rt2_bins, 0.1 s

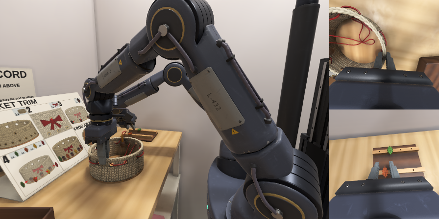R 603 -310 60, 0 -71 -70, -100 -1 0, 29. L 512 91 85, 0 0 -100, -8 100 0, 11. Base. Camera 213 520 347, 22 -95 -20, -97 -23 1

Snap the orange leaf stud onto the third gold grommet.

0 128 130 126 128 128 128 189 128 128 128 128 128 128 255 128 128 128
